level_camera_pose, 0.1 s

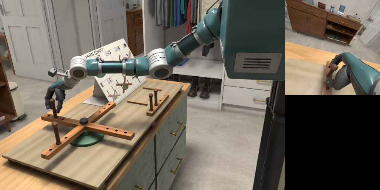R -394 470 963, -23 95 -23, -77 -4 63, 42, tips 15 18 124, 23 76 126, 7 75 125, -10 40 64, -21 39 59. Base. Camera 619, -2 40 91, 100 4 0
R401618491477595477423496563042t500500500i500500500m500500500r500500500l500500500 B500500500

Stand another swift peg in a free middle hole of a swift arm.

R402617491477595477423496564042r500500502
